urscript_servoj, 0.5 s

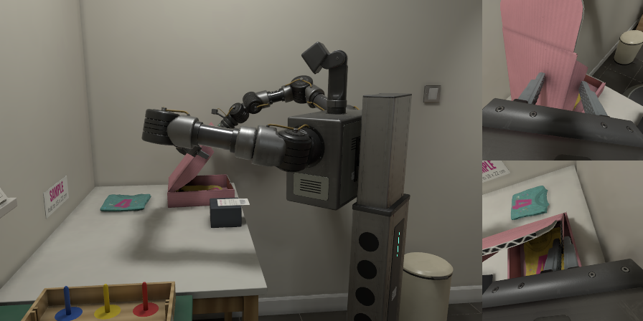R joints 117 26 -126 83 -23 11 -61, 733 -131 218, 53 50 -68, 67 -74 -2, 7. L joints 102 35 -105 91 -19 30 55, 610 44 227, 7 -88 -47, -88 16 -44, 63. Torso joints 597. Base. Camera -487 1250 534, 58 -79 -21, -80 -59 0
servoj([2.0442, 0.4591, -2.2022, 1.4514, -0.3957, 0.1871, -1.0728]) # right
rq_move(240) # right
servoj([1.7879, 0.6040, -1.8256, 1.5915, -0.3355, 0.5312, 0.9622]) # left
rq_move(108) # left
set_torso([0.597])
set_base([0.000, 0.000, 0.0000])

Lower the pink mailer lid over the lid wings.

servoj([1.9466, 0.5845, -2.1382, 1.5574, -0.3144, 0.0754, -1.1772]) # right
rq_move(238) # right
servoj([1.8051, 0.5793, -1.8628, 1.7029, -0.3572, 0.3365, 0.9112]) # left
rq_move(109) # left
